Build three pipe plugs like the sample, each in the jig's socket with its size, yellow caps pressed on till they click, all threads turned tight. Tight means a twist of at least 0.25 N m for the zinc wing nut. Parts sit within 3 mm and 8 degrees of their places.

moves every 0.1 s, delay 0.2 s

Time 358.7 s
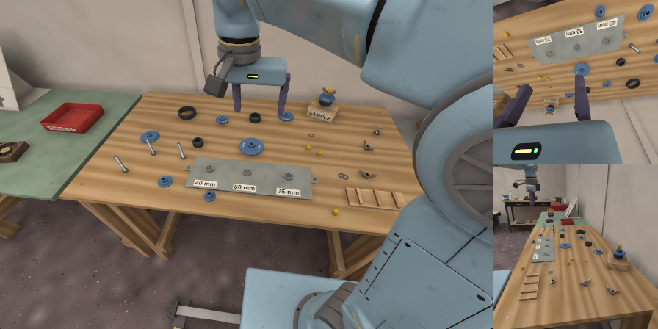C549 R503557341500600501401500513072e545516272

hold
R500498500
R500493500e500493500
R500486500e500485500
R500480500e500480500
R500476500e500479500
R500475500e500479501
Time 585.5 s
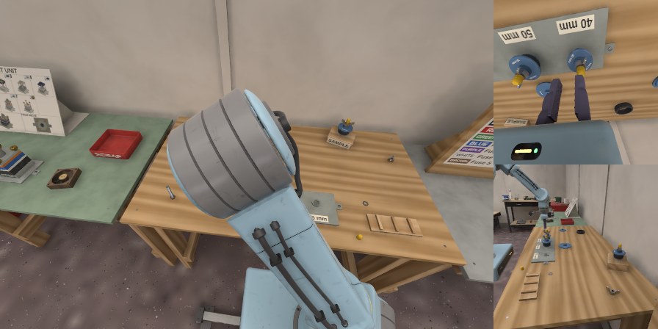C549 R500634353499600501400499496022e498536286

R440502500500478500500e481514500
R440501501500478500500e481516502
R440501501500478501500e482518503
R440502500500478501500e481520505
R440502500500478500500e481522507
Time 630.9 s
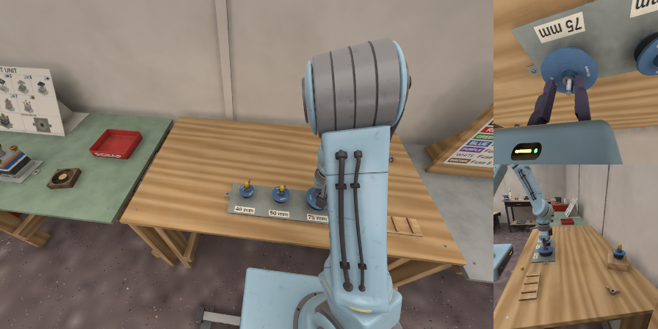C549 R566647348500600500401500515031e535530309

R501481503500501500500
R508472506500503500503
R523479514500507500500
R539493524500512500500
R550504531500515500500e513520539
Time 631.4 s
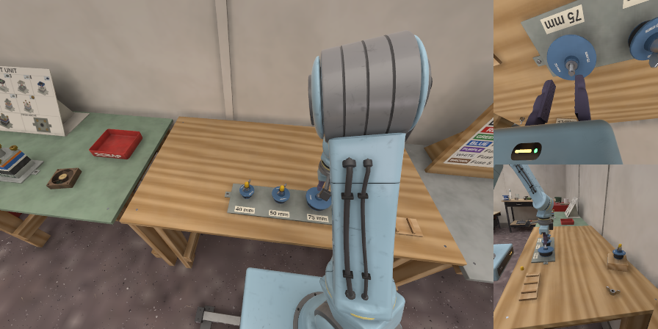C549 R570636351500600500402500520034e536527305

R552506532500515500500e517524542
R552506531500515500500e521526540
R553507532500515500500
R553506532500516500500
R552506531501516500500
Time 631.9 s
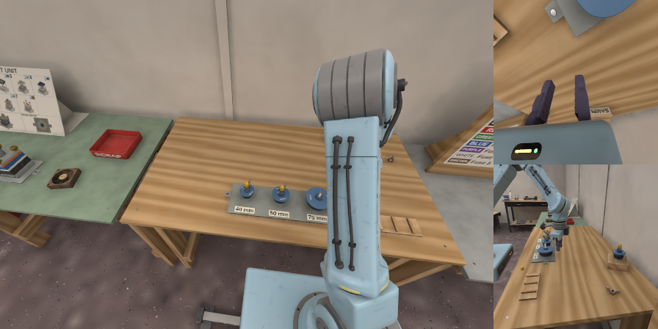C549 R595639366500600500410500544034e543537321

R553506531501516500500
R553506531500515500500
R553506532500515500500e536539526
R553506532501516500500e539542523
R550506530501515500500
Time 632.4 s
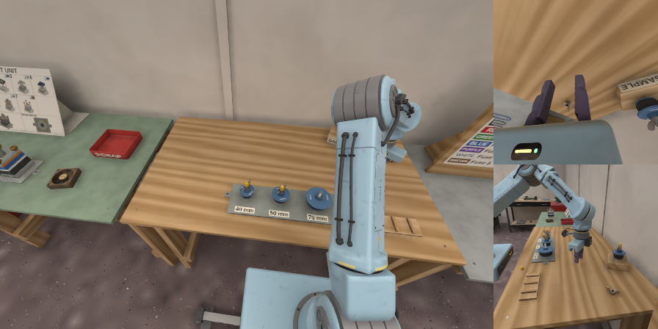C549 R626642384500600499429500570034e565559341

R547505528501513500500
R541505525501512500500
R534505521501510500500
R529504518500509499500
R526503516500508499500
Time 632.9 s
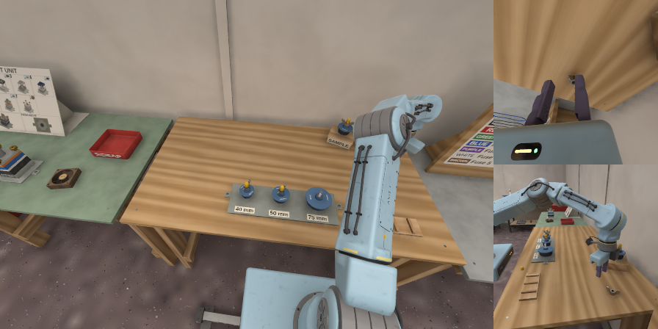C549 R648645397500600500446500584034e584577347

R519508511501505500500
R511513506501503500500
R504510504
hold
hold
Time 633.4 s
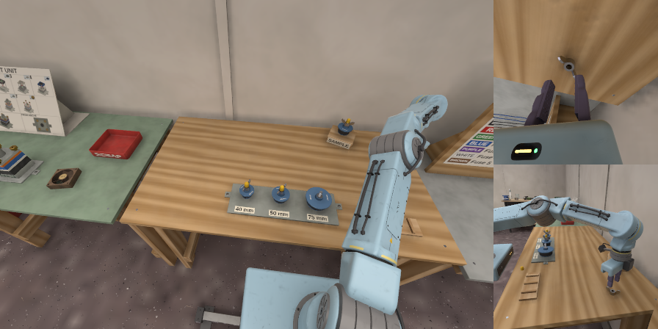C549 R659649403500600500455501590034e601594345

hold
R499507500500501500500
R499514500500502500500
R499519500500502500500
R500520500
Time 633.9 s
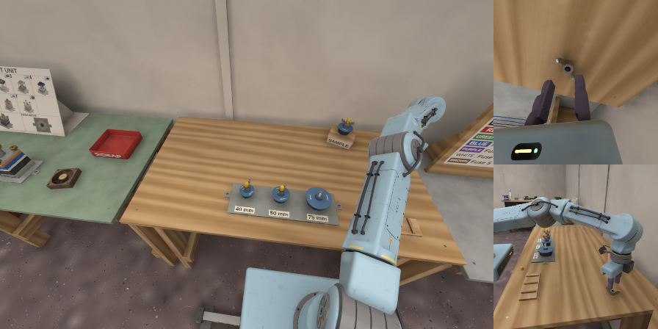C549 R659652403500600500457500590034e601595346

R500517500
R500512499
R500506498
R501502497
hold
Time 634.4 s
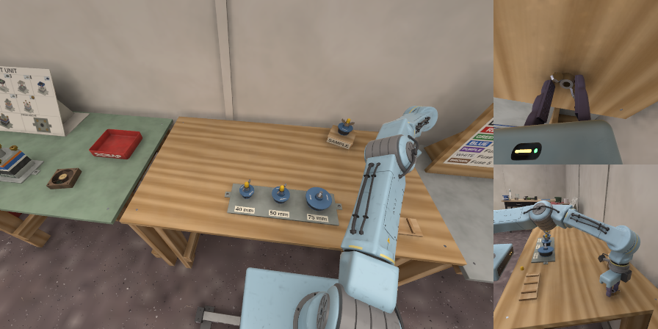C549 R658660403500600500457500591034e600598347

hold
hold
R500500500500500500466
hold
hold
hold
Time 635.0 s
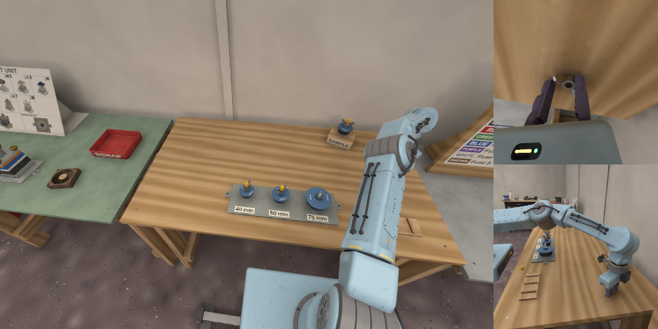C549 R659660402500600500457500591032e600597347

hold
hold
hold
hold
R500492500500499500500
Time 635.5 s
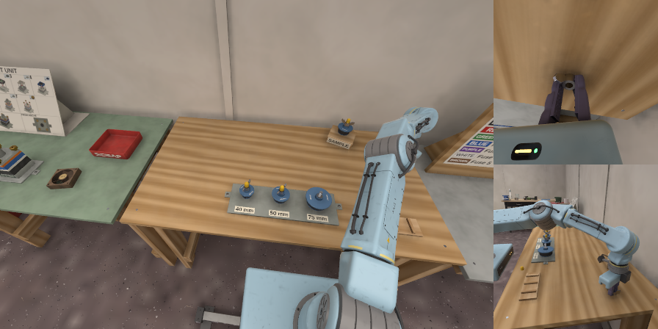C549 R659660402500600500457500590019e600597347

R497485498500497500500
R488484492500488500500
R478489487500478500500e469466504
R470491483500471500500
R465492480500467500500
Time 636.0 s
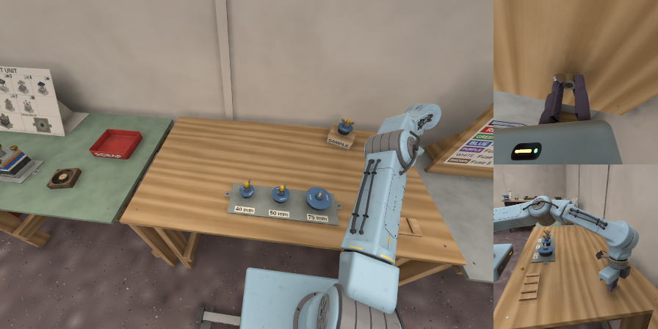C549 R655655400500600500446500584019e592587348

R462491477500463500500
R459491476500460500500
R458491475500458499500
R459491475500458499500e476459480
R458490474499458500500
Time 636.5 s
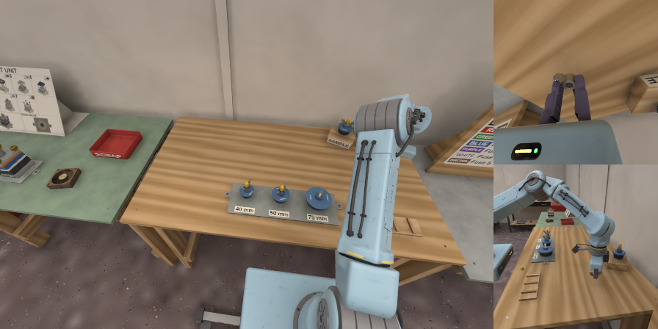C549 R636650388500600501405500532019e576562341

R458491474499458500500
R459490475500458500500
R459490475500458500500
R458491475500459500500
R459491475500459500500e488474471
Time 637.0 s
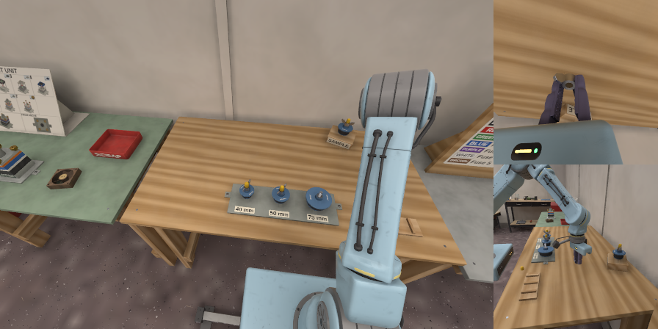C549 R615646376500600500408500461019e569546330

R459491474500458501500e488476471
R458491474500458501500
R459491475500458500500
R459490475500458500500
R460491475500460500500
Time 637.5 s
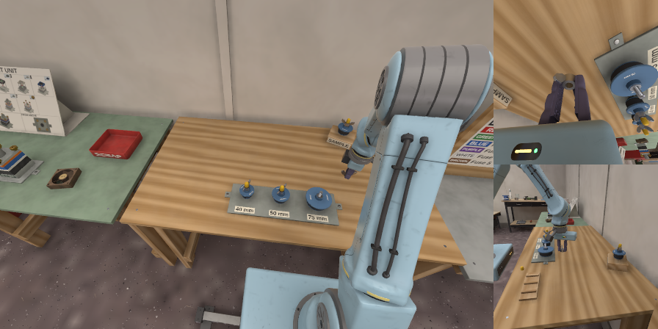C549 R590641361500600500471500404019e561529310

R461492475500461500500
R466493479500466501500
R475494485499475501500
R486496491499485500500
R493499496500493500500
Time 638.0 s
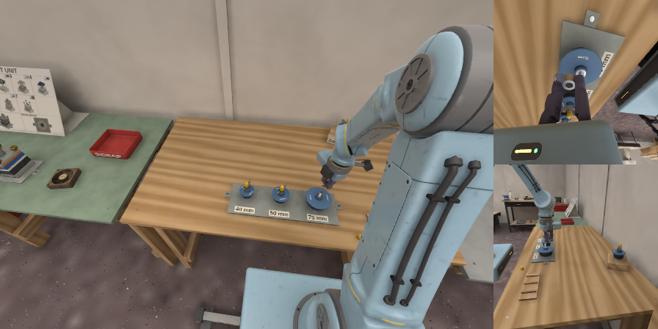C549 R571637349500600501536500407019e558523298

R498500499
hold
hold
R504505497
R507509495
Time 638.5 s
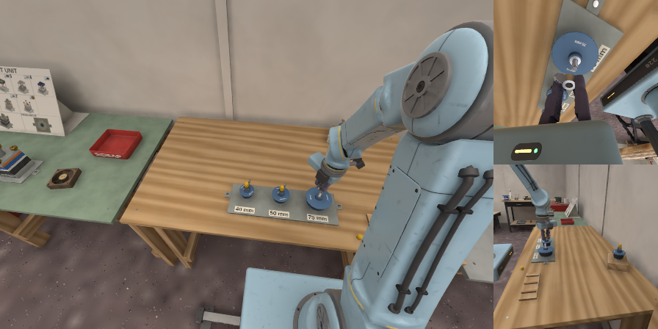C549 R567636347500600500549500413019e558522296

R506510496
R502509499
R500508500
R500508500
R500509500
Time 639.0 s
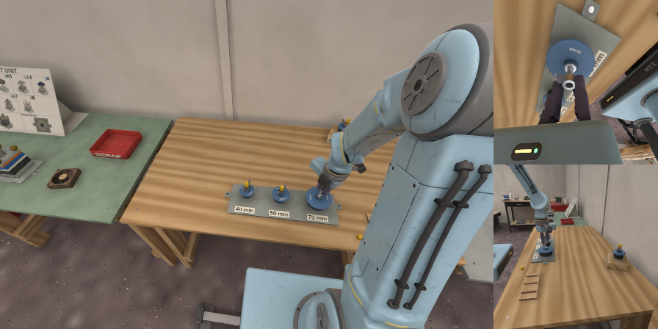C549 R569640346500600500549500413019e559523299

R500508500
R500506500
R500504500
hold
hold
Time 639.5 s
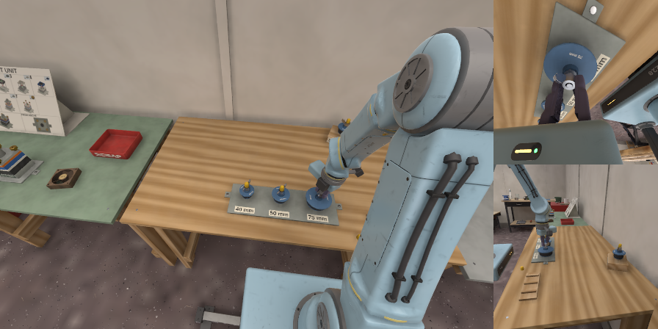C549 R569644346500600500549500413019e559525302

R499500500500511500500
R498500499500523500500
R497500499500535500500e486501502
R496500499500544500500
R496500500500549500500
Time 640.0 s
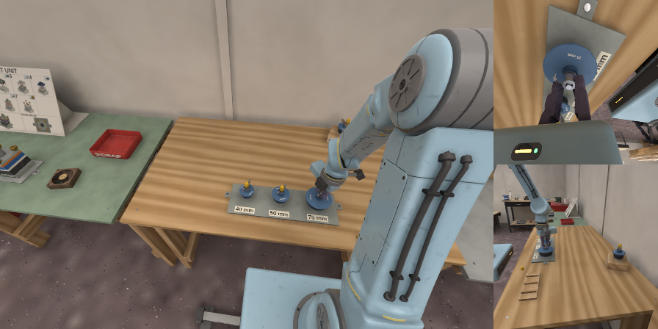C549 R569644345500600500534500406019e558525302

R496500501500550500500
R496500502499550500500
R496501502499550500500
R497501503500550500500e480504505
R497501503500549500500
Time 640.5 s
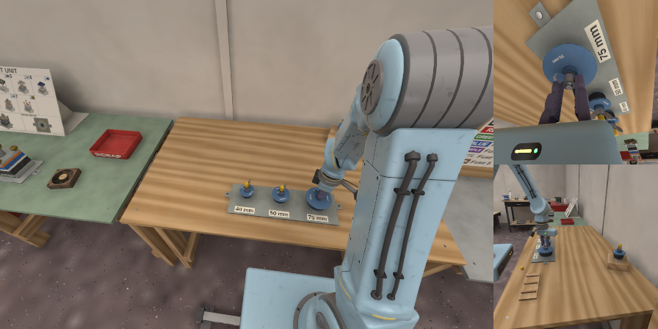C549 R567644345500600500448500415019e550525304

R498501504499549500500
R499501504499549500500
R500501504499550500500
R500501504500551500500e477509507
R501501504500550500500
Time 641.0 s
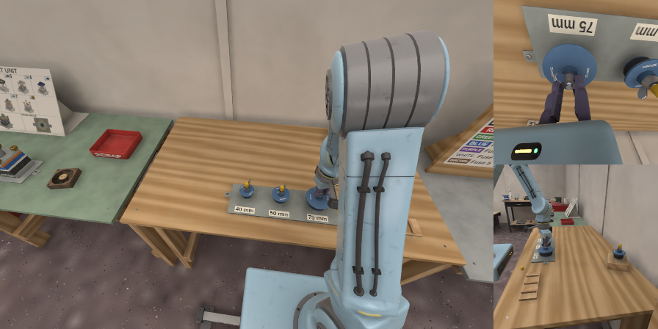C549 R566644347500600500400500501019e538528307

R501501504499547500500
R502501503499538500500
R501501502500528500500
R501501501500515500500
hold
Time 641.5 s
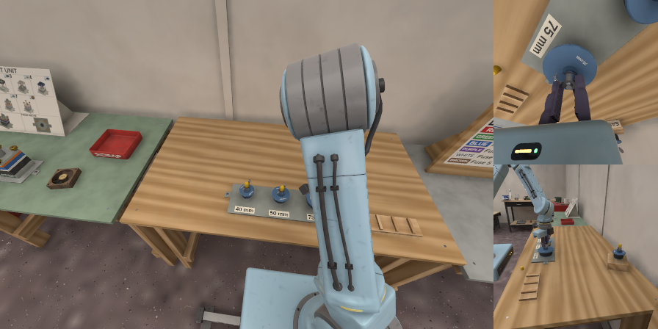C549 R566644349500600500434500575019e527533310

hold
R500501500500500500513
hold
hold
hold
